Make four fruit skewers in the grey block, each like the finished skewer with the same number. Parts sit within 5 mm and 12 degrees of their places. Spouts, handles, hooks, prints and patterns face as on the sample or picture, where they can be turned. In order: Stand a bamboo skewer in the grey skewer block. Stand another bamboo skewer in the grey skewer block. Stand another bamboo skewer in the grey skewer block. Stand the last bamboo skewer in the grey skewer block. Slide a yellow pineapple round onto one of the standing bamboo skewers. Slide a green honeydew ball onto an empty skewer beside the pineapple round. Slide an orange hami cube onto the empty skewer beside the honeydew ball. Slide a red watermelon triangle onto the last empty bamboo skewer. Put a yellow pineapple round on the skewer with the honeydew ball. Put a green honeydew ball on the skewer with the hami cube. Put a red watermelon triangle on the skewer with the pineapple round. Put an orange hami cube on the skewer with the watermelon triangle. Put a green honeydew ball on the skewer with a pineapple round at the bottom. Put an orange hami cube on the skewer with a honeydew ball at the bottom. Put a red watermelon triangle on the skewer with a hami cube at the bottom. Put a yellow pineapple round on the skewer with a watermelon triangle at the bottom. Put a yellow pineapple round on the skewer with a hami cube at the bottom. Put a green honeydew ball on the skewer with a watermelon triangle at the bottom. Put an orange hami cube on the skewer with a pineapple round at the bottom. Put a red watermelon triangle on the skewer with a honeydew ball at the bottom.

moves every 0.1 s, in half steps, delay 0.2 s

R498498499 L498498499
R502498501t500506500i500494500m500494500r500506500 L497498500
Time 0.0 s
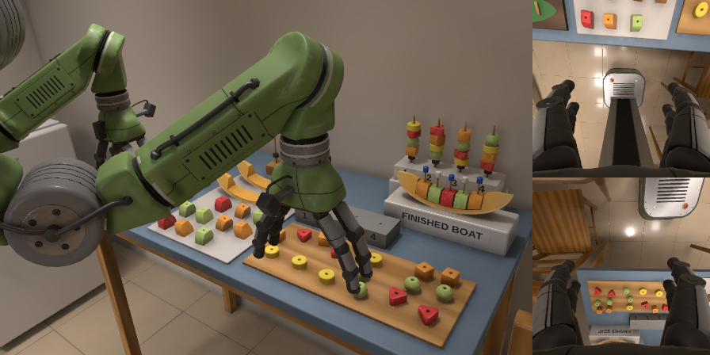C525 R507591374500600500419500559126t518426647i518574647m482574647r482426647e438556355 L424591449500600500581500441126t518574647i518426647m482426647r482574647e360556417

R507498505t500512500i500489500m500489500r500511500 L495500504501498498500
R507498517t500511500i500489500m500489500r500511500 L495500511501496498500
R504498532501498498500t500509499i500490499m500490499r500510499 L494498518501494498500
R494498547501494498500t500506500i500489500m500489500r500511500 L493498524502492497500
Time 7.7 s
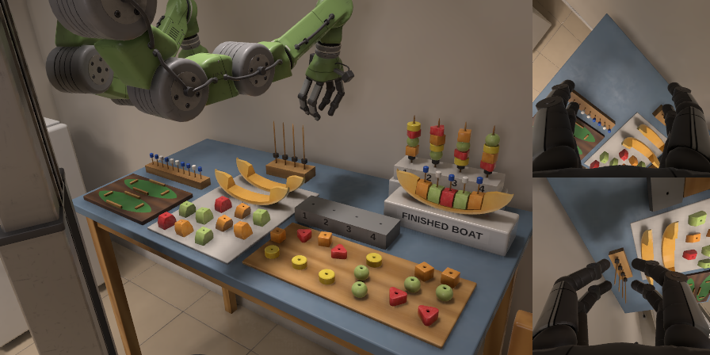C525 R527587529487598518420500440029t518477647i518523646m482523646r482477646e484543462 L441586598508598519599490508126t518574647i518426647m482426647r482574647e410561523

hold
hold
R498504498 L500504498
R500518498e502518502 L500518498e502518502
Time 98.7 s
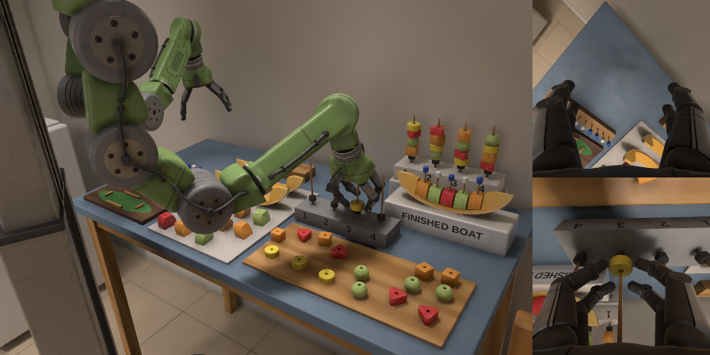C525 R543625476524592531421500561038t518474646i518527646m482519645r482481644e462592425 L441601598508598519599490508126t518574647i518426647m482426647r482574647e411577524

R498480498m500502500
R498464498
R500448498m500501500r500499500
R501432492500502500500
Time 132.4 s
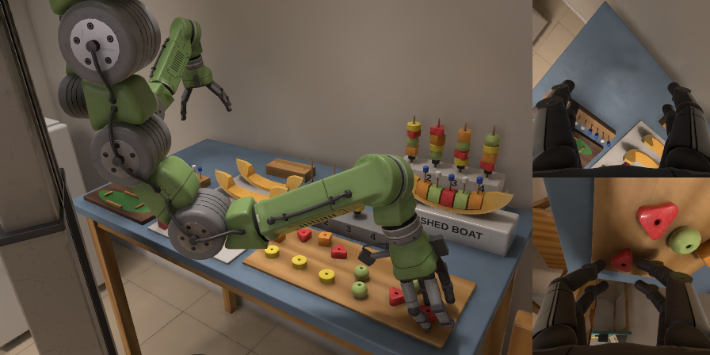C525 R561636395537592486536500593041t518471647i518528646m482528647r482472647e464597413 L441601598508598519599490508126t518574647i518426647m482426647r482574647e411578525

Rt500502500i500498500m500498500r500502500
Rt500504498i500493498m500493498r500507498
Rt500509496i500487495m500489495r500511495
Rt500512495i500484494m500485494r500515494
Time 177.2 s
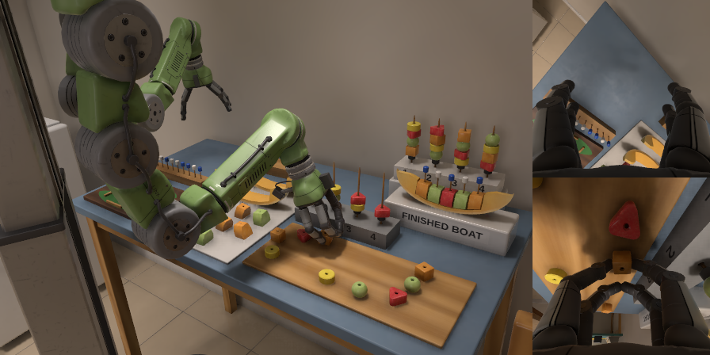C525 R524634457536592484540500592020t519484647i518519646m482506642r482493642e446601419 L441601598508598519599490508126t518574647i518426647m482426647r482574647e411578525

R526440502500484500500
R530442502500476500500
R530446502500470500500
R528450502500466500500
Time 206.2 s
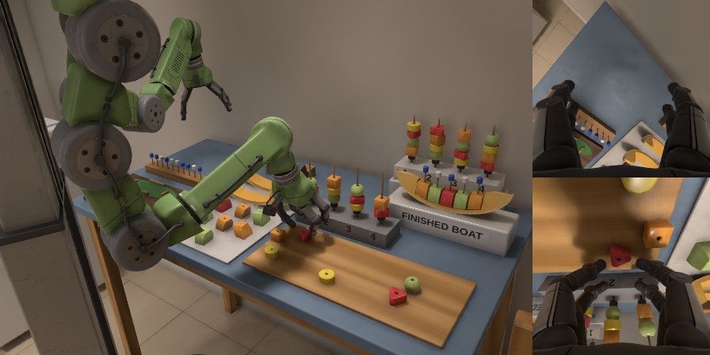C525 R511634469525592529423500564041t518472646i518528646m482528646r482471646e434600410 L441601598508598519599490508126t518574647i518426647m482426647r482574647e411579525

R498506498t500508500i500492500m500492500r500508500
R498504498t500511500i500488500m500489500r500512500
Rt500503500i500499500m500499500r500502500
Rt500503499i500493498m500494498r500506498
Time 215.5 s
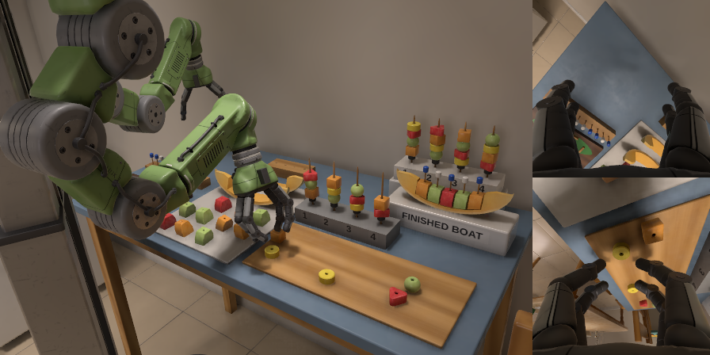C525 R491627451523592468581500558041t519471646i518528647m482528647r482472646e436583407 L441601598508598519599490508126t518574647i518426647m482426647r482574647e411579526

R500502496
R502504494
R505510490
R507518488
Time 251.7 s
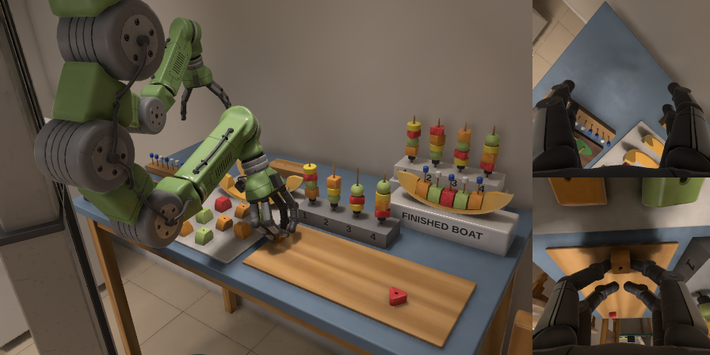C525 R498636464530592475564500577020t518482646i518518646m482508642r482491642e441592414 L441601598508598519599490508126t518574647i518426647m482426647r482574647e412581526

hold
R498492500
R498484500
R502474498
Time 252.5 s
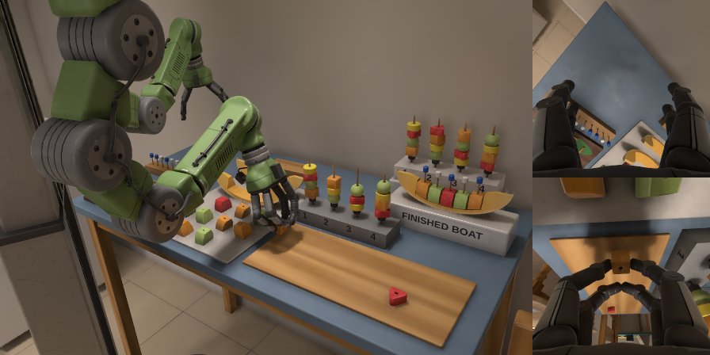C525 R499629464531592476562500578020t518482646i518518646m482506642r482493642e441590415 L441601598508598519599490508126t518574647i518426647m482426647r482574647e412580526

R538456507500470500500
R534462506500466500500
R530468504500464498500
R528470504500464498500
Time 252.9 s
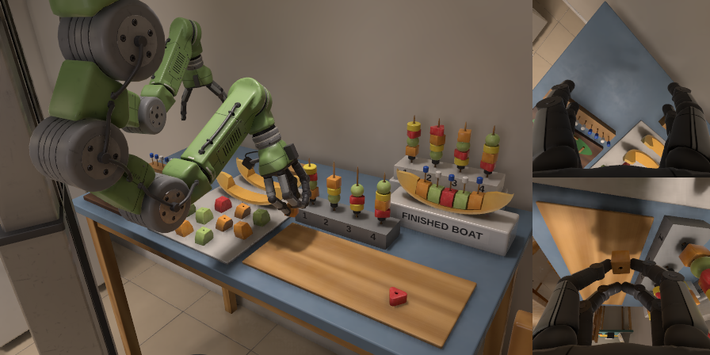C525 R507620466534592482547500588020t518482646i518518646m482506642r482493642e444587418 L441601598508598519599490508126t518574647i518426647m482426647r482574647e412581526

R526472504500464500500
R526472504500466500500
R526472504500466498500
R526472504500464498500
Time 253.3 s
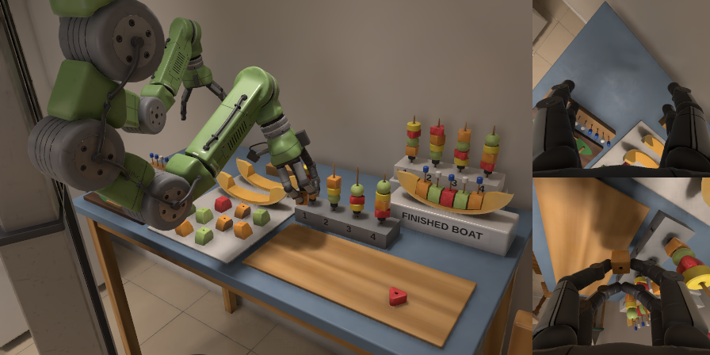C525 R514613468538592492521500598020t518482646i518518646m482506642r482493642e445586419 L441601598508598519599490508126t518574647i518426647m482426647r482574647e412581526

R526472504500464500500
R528472504500466500500
R526472504502466500500
R526472504502464498500
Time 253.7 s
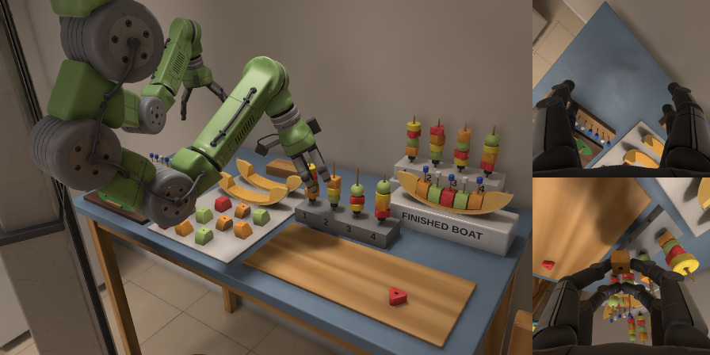C525 R520607470539592502494500600020t518482646i518518646m482506642r482493642e446585420 L441601598508598519599490508126t518574647i518426647m482426647r482574647e412581526

R528472504500464498500
R526474504500466500500
R526474504500466500500
R528474504500466500500
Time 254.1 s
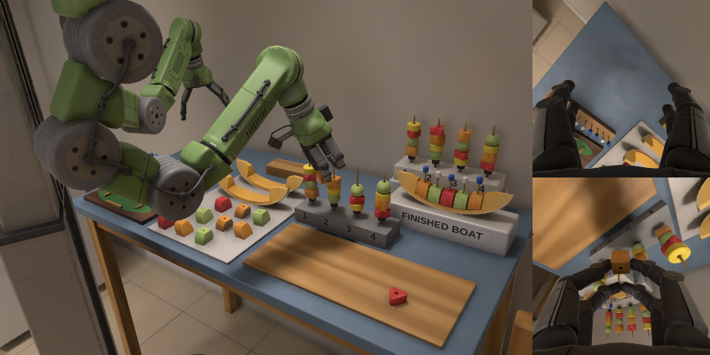C525 R526602471537592513467500594020t518482646i518518646m482506642r482493642e450583422 L441601598508598519599490508126t518574647i518426647m482426647r482574647e412581526

R528472504500464500500
R528472504500464500500
R532472506500466498500
R537472511500468498500
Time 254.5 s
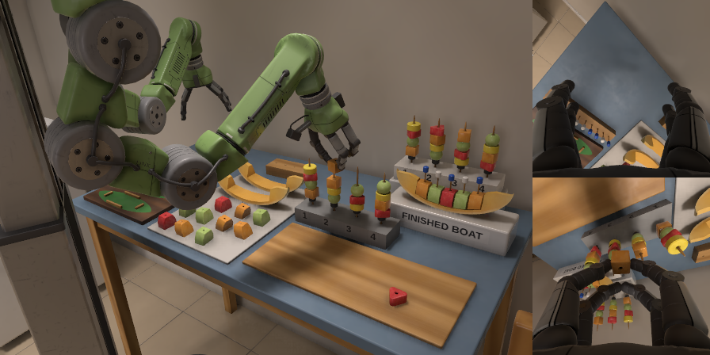C525 R533596473532592522443500582020t518482646i518518646m482506642r482493642e456580424 L441601598508598519599490508126t518574647i518426647m482426647r482574647e412581526

R539470513500472500500
R533478512502482500500
R523488512502490498500
R512496505
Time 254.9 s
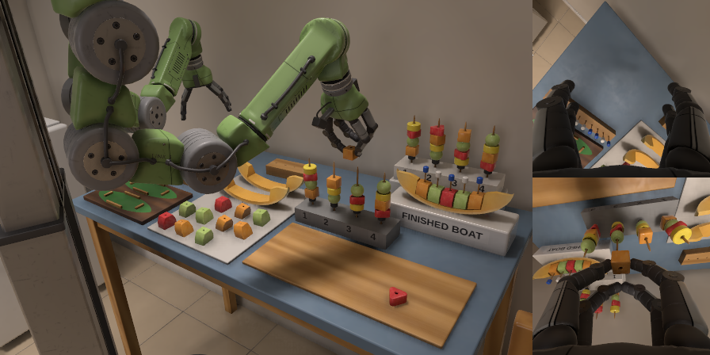C525 R541590476526592529426500567020t518482646i518518646m482506642r482493642e466574428 L441601598508598519599490508126t518574647i518426647m482426647r482574647e412581526

R504498500
hold
hold
hold
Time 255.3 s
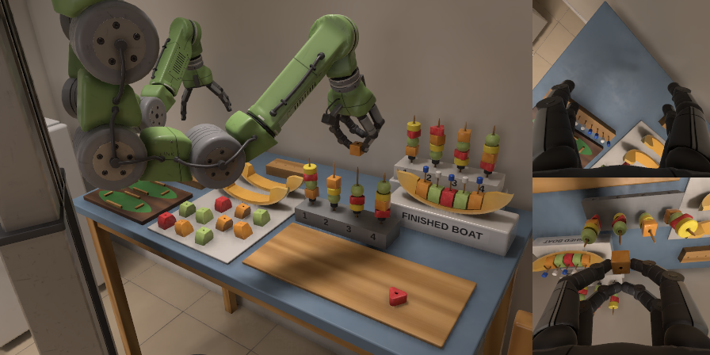C525 R544589477526592530424500565020t518482646i518518646m482506642r482493642e469573429 L441601598508598519599490508126t518574647i518426647m482426647r482574647e411581526

hold
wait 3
R498510498e496496498
R500522498e492500497
R500526496500500500500e494508498
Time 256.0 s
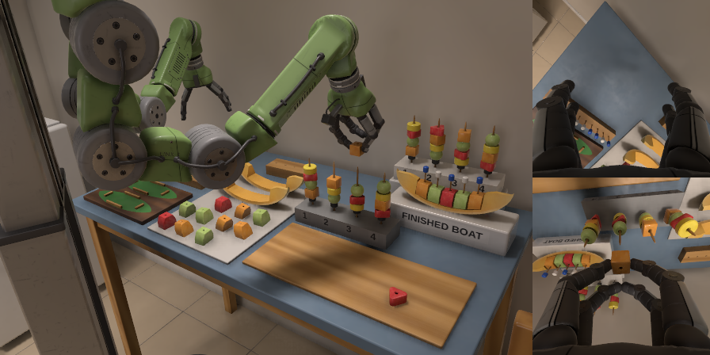C525 R544589477526592530424500565020t518482646i518518646m482506642r482493642e469573429 L441601598508598519599490508126t518574647i518426647m482426647r482574647e411580526

R500526496e496514498
R498526498e496516498 Le500498500
R498526498
R498530498
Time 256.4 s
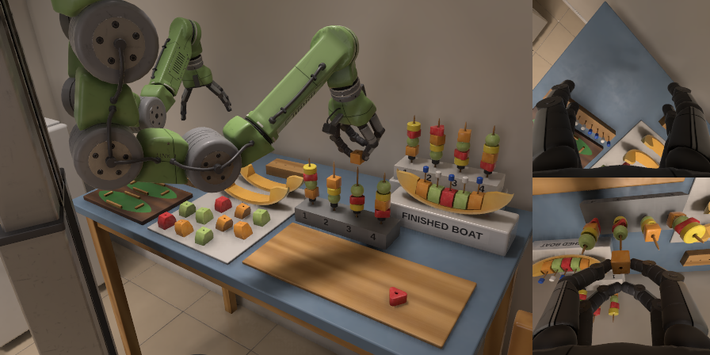C525 R544595477526592530424500565020t518482646i518518646m482506642r482493642e467574428 L441601598508598519599490508126t518574647i518426647m482426647r482574647e411581526

R498534498
R498546498
R498550498
R498542498
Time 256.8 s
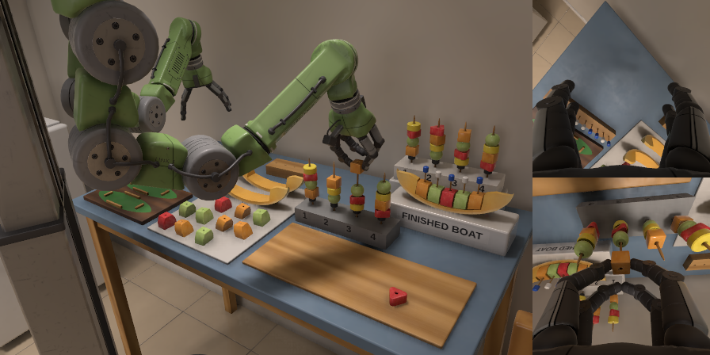C525 R544601477526592530424500565020t518482646i518518646m482506642r482493642e466578427 L441601598508598519599490508126t518574647i518426647m482426647r482574647e411580526

R498526498t500508497i500488496m500498499r500502499
Rt500503499i500496499m500499500r500501500
R498502498t500499500i500501500m500501500r500499500
R498500498t500499500i500501500m500501500r500499500
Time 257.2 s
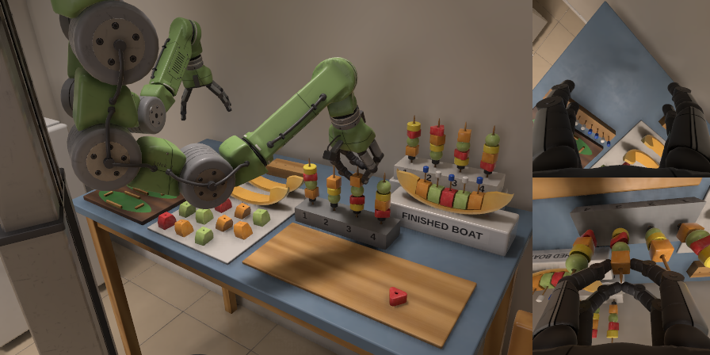C525 R544609477526592530424500565020t518482646i518518646m482506642r482493642e464581426 L441601598508598519599490508126t518574647i518426647m482426647r482574647e411580526

Rt500498500i500501500m500502500r500498500
Rt500498500i500502500m500503500r500497500
R500500498500500500500t500497500i500503500m500503500r500497500
R498498498m500503500
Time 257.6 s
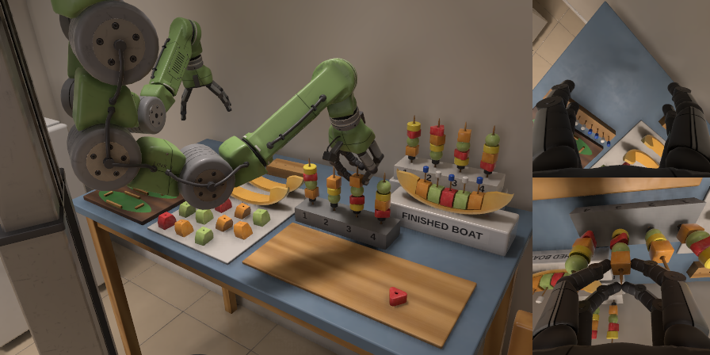C525 R544609477526592530424500565024t518480646i518520646m482508642r482492642e464581426 L441601598508598519599490508126t518574647i518426647m482426647r482574647e411580526

Rt500499500i500501500m500508502r500492502
Rm500510503r500490503
R500492498t500499500m500510503r500490503
R500482498i500501501m500507503r500493503
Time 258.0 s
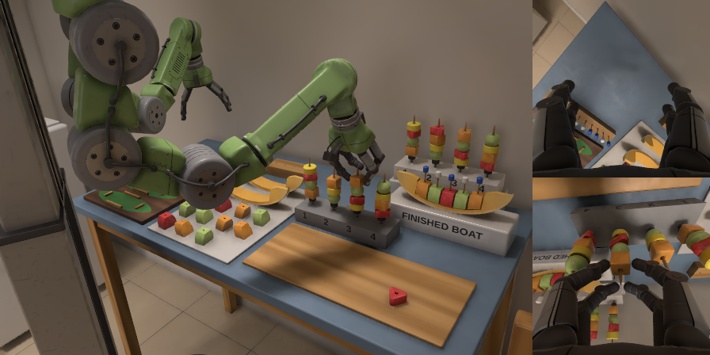C525 R544609477526592530424500565029t518477646i518523646m482512643r482488643e464581426 L441601598508598519599490508126t518574647i518426647m482426647r482574647e411580526

R500470498
R500460494m500502501
R503458484m500501500r500499500
R508462472500502500500t500497501i500503500m500504500r500496500
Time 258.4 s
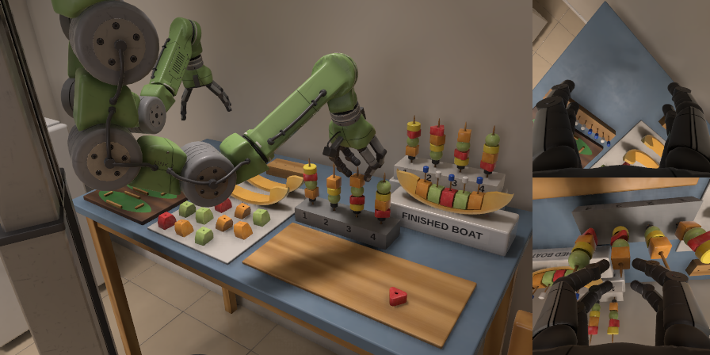C525 R544605477526592530424500565031t518477646i518524647m482522646r482478646e465580427 L441601598508598519599490508126t518574647i518426647m482426647r482574647e411580526

R513468453500506500500t500495501i500505500m500506500r500494500
R521476433500510500500
R522490417500518500500
R521502405500526500500
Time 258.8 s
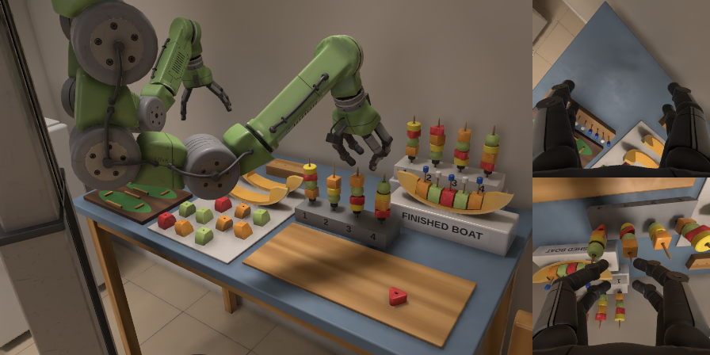C525 R546597471527592529425500567036t518474647i518526647m482525647r482474647e467576426 L441601598508598519599490508126t518574647i518426647m482426647r482574647e411580526

R515514401500530502500
R511526401500530500500
R503538404498530500500
R496544408498530500500
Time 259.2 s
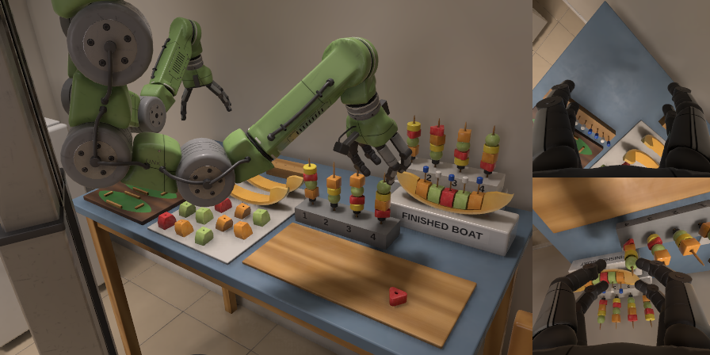C525 R551597451531592525438499579041t518472647i518529647m482528647r482471647e466577421 L441601598508598519599490508126t518574647i518426647m482426647r482574647e411580526

R490552411498528500500e459518483
R486558415498526500500e459520485 Le500498500
R485560421500522500500
R485562429500516500500
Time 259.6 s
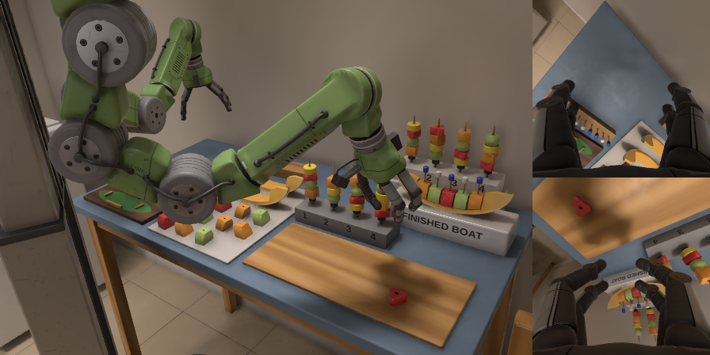C525 R551607430535592517457500590041t518472647i518529647m482529647r482471647e459582416 L441601598508598519599490508126t518574647i518426647m482426647r482574647e411580526

R488556441498510500500
R489548453498506500500
R494538470
R497528482
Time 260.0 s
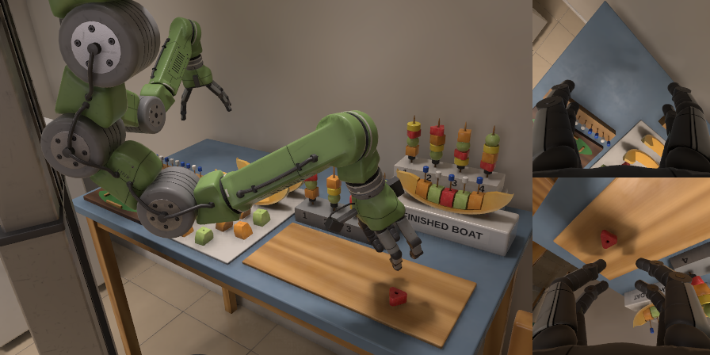C525 R548620415537592513469500595041t518472647i518529647m482529647r482471647e452587414 L441601598508598519599490508126t518574647i518426647m482426647r482574647e411580526

R501514492
hold
R500500500
hold
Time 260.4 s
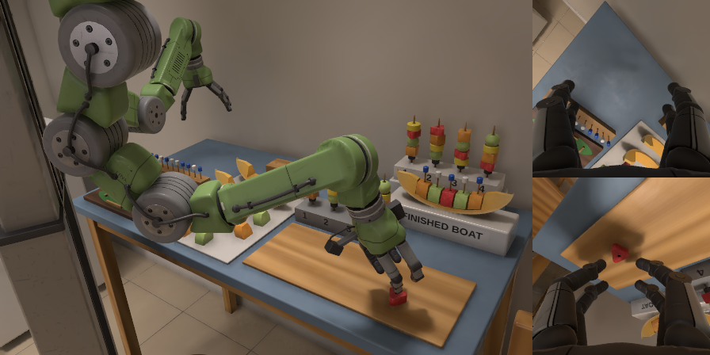C525 R547627410537592512470500595041t518472647i518529647m482529647r482471647e451588414 L441601598508598519599490508126t518574647i518426647m482426647r482574647e411580526

hold
hold
R498498498
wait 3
R502502500
R504504500
R508510503
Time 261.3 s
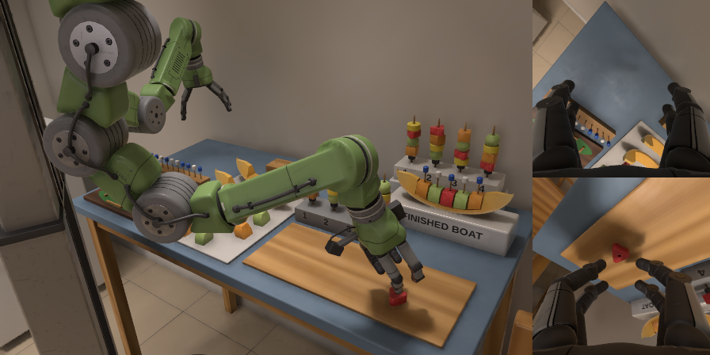C525 R548627410537592512470500595041t518472647i518529647m482529647r482471647e451589414 L441601598508598519599490508126t518574647i518426647m482426647r482574647e411580526

R512516503
R512522503
R508526503500502500500
R504526502
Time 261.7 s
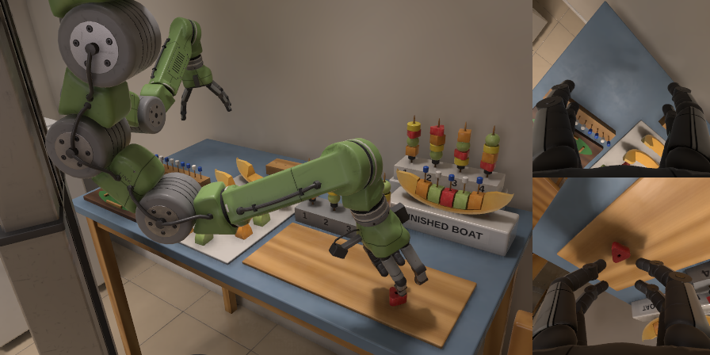C525 R550629411537592512470500595041t518472647i518529647m482529647r482471647e452589414 L441601598508598519599490508126t518574647i518426647m482426647r482574647e411580526

R500524500
R498514498
R496508498t500504500i500496500m500497500r500503500
R498506500t500509500i500491500m500492500r500509500
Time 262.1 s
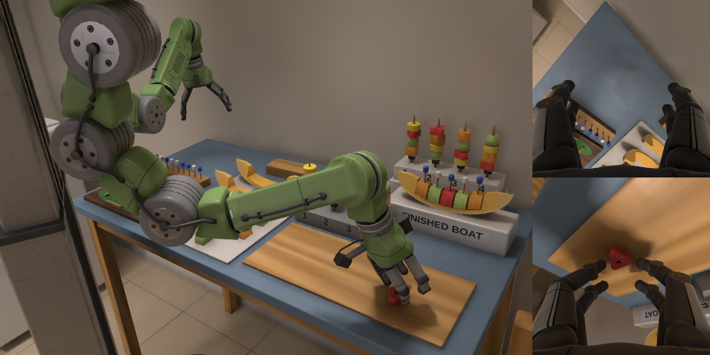C525 R551635411537592511471500596041t518472647i518529647m482529647r482471647e453590414 L441601598508598519599490508126t518574647i518426647m482426647r482574647e411580526

R500504500t500512500i500488500m500488500r500512500
Rt500504499i500495499m500495499r500505499
R498500498t500506497i500490496m500492497r500508497
Rt500510495i500483493m500488495r500512495
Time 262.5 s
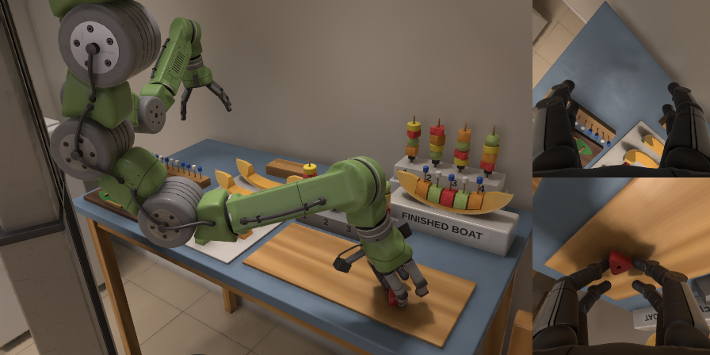C525 R551637411537592511471500596028t518479647i518523647m482522647r482478647e452591414 L441601598508598519599490508126t518574647i518426647m482426647r482574647e411580526

Rt500512495m500488495r500512495
Rt500513496i500483494m500490497r500510497
Rm500495499r500505499
Rm500498500r500502500
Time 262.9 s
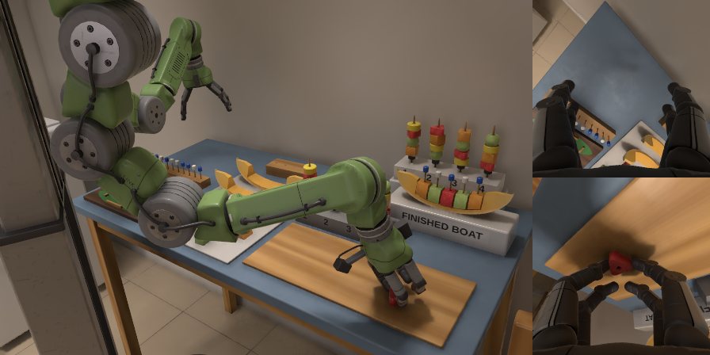C525 R551637411537592511471500596026t518480646i518521646m482510642r482490642e452591414 L441601598508598519599490508126t518574647i518426647m482426647r482574647e411580526

hold
hold
R498492500
R498482500
R500466504
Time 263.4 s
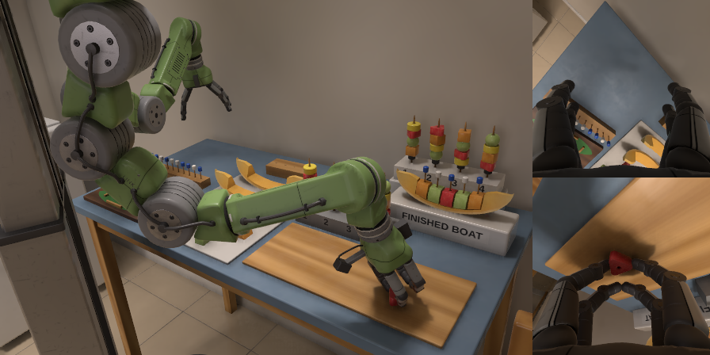C525 R551637411537592511471500596025t518480646i518521646m482507642r482493642e452591414 L441601598508598519599490508126t518574647i518426647m482426647r482574647e411580526

R501454512
R502446530
R503440550500502500500
R503436566500506500500
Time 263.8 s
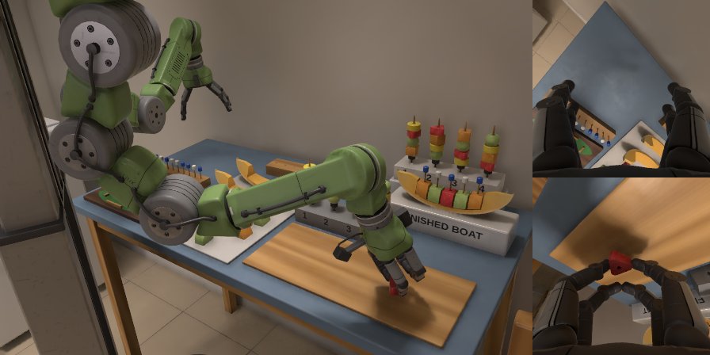C525 R551630412537592511471500596025t518480646i518521646m482507642r482493642e453589414 L441601598508598519599490508126t518574647i518426647m482426647r482574647e411580526

R500436580502510500500
R496438588502514500500
R492442590500518500500
R488444591500518500500
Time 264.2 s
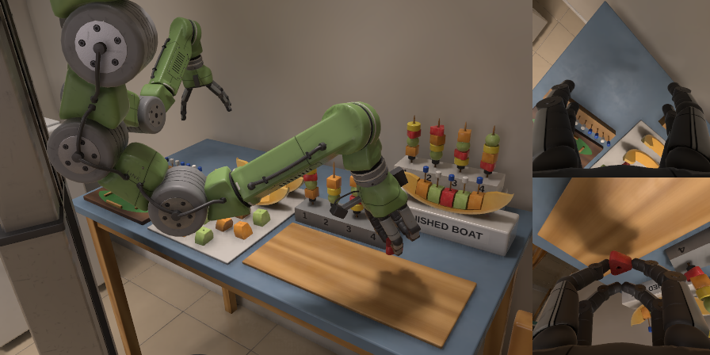C525 R552617427538592509475500597025t518480646i518521646m482507642r482493642e456586416 L441601598508598519599490508126t518574647i518426647m482426647r482574647e411580526

R484448591502518500500
R476452591502518500500e516474531
R470454592502520500500e514472533
R462458590502520500500e509472537 Le500500500
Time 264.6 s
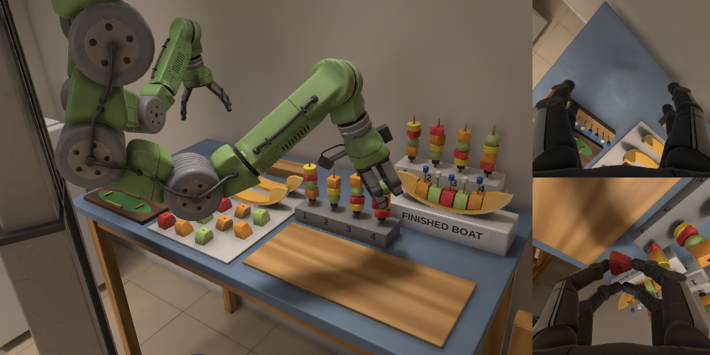C525 R549605447539592504489500599025t518480646i518521646m482507642r482493642e460582422 L441601598508598519599490508126t518574647i518426647m482426647r482574647e411580526

R456462587500518500500
R454466581500516500500
R457470573502512500500
R464478560502508502500
